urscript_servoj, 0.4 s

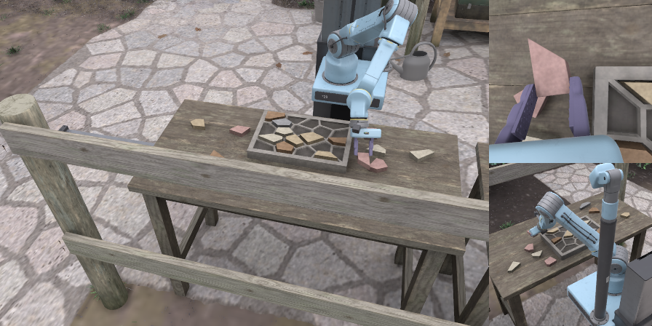R joints -46 46 -42 113 115 29 69, 633 148 92, 62 12 -77, 20 -98 0, 40. Torso joints 520. Base. Camera 1862 172 1184, -68 -26 -69, -30 95 -6
servoj([-0.7947, 0.8099, -0.7406, 1.9748, 2.0007, 0.5028, 1.2010])
rq_move(113)
set_torso([0.520])
set_base([0.000, 0.000, 0.0000])

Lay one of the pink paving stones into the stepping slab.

servoj([-0.8154, 0.7837, -0.8851, 2.2087, 2.1302, 0.6442, 1.0072])
rq_move(145)
